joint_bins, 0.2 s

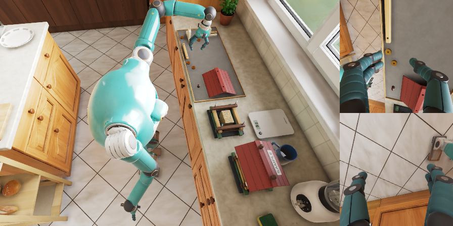R joints 33 1 143 66 164 53 -35, 2 -435 414, 1 0 -100, 0 100 0, 126, tips 0 -75 146, 12 74 147, -12 74 147. L joints 82 106 -72 93 -70 97 19, 354 527 1025, -18 -5 -98, 96 21 -19, 57, tips 0 38 146, 12 -37 146, -12 -37 147. Torso joints 466. Base. Camera 249 -484 1866, -4 50 -86, 100 8 0

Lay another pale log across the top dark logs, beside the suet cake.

128 128 128 128 128 128 128 255 128 128 128 128 128 128 128 128 128 111 143 117 125 131 110 102 116 128 128 128 128 128 128 128 128 128 128 128 128 128
